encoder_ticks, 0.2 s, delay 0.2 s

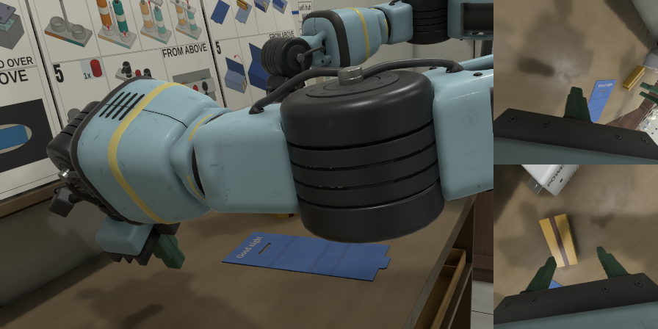R joints 127 19 -104 74 -82 80 -90, 605 -102 68, 0 0 -100, -59 -81 0, 77. L joints 111 44 -84 66 116 -75 16, 627 267 60, 0 -55 -83, 1 -83 55, 0. Torso joints 333. Base. Camera 242 820 353, 43 -87 -26, -90 -42 -7
3496,2259,866,2886,1117,2953,1019,77,3316,2553,1095,2796,3367,1195,2233,0,333,0,0,2048

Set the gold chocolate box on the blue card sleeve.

3495,2260,866,2886,1117,2952,1018,77,3316,2552,1095,2796,3367,1195,2234,0,333,1,22,2048
